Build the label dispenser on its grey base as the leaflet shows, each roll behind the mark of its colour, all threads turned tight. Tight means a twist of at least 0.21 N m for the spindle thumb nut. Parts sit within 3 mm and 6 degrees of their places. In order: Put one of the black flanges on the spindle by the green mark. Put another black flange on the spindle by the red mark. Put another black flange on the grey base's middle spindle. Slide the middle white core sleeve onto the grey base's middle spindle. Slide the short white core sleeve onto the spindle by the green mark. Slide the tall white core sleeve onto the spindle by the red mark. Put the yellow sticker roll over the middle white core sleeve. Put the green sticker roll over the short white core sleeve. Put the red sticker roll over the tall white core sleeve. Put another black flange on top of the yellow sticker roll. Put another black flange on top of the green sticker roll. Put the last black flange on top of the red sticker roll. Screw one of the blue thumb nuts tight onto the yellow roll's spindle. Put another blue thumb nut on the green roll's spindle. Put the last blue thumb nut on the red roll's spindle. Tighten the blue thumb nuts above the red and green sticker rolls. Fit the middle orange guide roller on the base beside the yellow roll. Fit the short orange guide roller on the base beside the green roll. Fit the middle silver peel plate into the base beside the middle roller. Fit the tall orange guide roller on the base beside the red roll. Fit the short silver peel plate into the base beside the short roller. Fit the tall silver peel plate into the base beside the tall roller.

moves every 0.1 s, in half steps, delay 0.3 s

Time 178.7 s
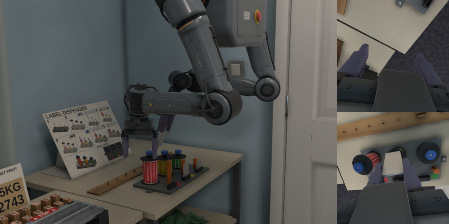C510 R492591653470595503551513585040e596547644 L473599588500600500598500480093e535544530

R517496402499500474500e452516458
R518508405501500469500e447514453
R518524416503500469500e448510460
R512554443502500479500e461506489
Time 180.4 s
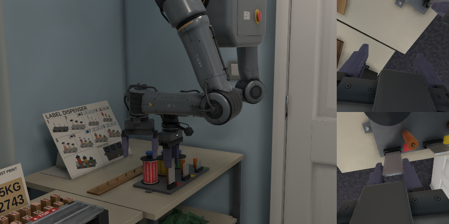C510 R499614612500600500553500585040e579550650 L473599588500600500598500480093e535544530

R498516500
R500518500
R500514500
R500510500
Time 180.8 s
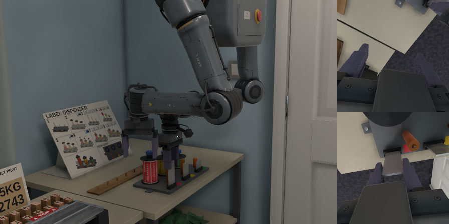C510 R499617612501600500553500585040e578550651 L473599588500600500598500480093e535544530

hold
hold
R500502500500500500513
hold
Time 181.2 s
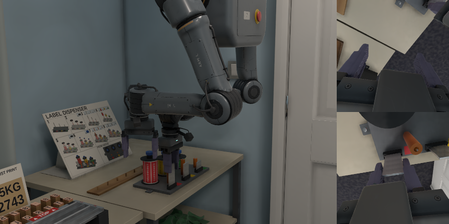C510 R499619612500600500553500585040e577550653 L473599588500600500598500480093e535544530

hold
hold
hold
hold
R500496500
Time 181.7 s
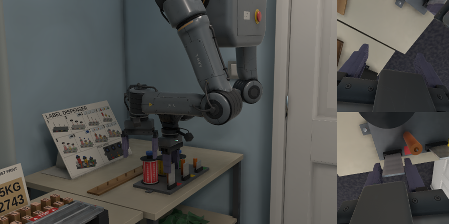C510 R499620612501600500553500585053e577550653 L473599588500600500598500480093e535544530

R500480500
R502462502500498500500
R506442511500492500500
R510432523500488500500
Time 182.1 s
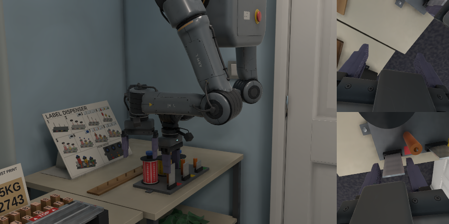C510 R499618612500600500553500585053e578550652 L473599588500600500598500480093e535544530

R507454517500492500500
R503484506e511498504
Re504500522
Re500500524
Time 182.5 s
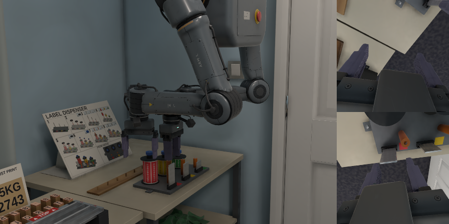C510 R501606615500600499547501588053e584550646 L473599588500600500598500480093e535544530

Re498500523
Re496500521
Re493500519
Re491500518
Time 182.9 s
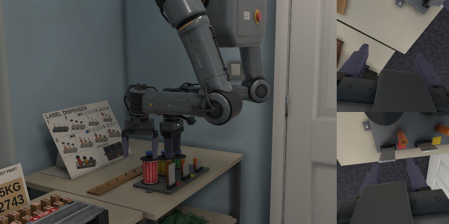C510 R501606615500600499547500588053e584550650 L473599588500600500598500480093e535544530

Re487500519
Re485500517
R501498504500498500540e488500514
R513490530500484500540e515496518
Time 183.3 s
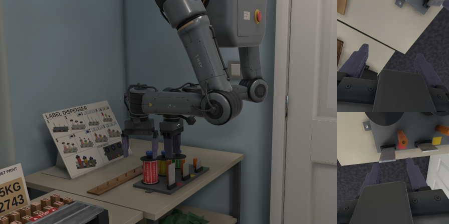C510 R501606615500600500547500588053e582550655 L473599588500600500598500480093e535544530

R527482562500470500540e546490520
R537484581500462500540
R537490583500458500540
R537494581500458500534
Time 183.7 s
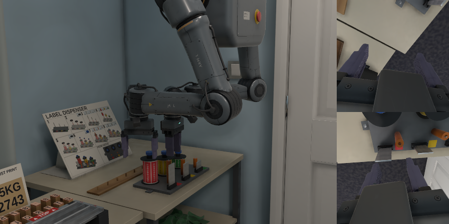C510 R504603622500600499537500593053e585548658 L472599588500600500598500480093e535544530

R537496581502460500500
R535496581502460500500
R533494584500458502500
R535494581500458502500
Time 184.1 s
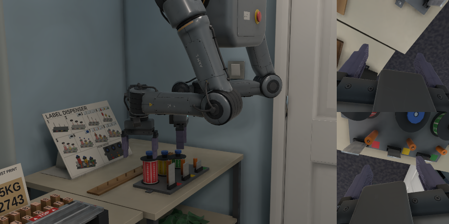C510 R511602638500600499510501599094e597545656 L473599588500600500598500480093e535544530

R535496581502458500500
R533494584502458500500
R533494584502458500500
R535494581502460500500
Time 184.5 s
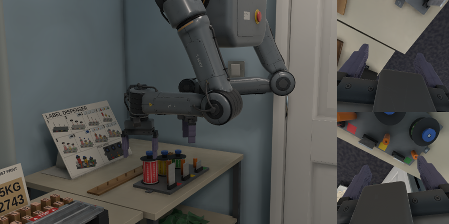C510 R519601656500600499479501598094e607542643 L473599588500600500598500480093e535544530

R532494580500460500500
R525496563500468500500
R517498540502478500500
R508498521
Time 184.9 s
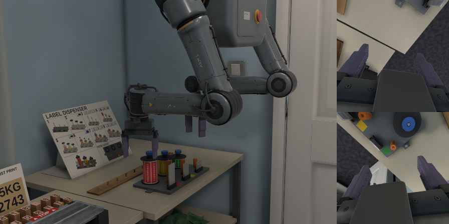C510 R528599676500600499446501584094e600541623 L473599588500600500598500480093e535544530

R501500508
R498500500500500500500
hold
hold
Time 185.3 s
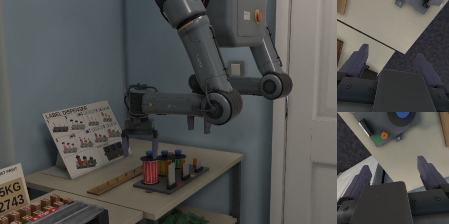C510 R530599682500600500438500579094e597542620 L473599588500600500598500480093e535544530

hold
hold
hold
hold
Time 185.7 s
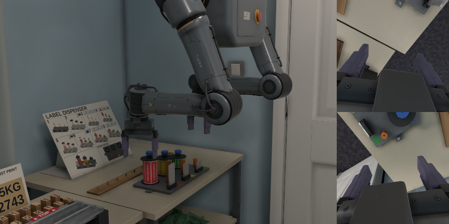C510 R530599682500600500438500578094e597542621 L473599588500600500598500480093e535544530

hold
hold
hold
hold
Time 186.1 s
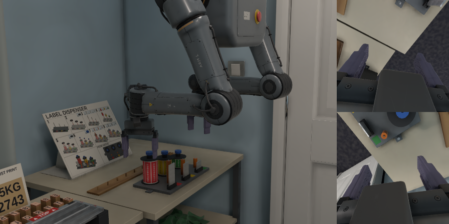C510 R530599682500600500438500578094e597542621 L473599588500600500598500480093e535544530

done
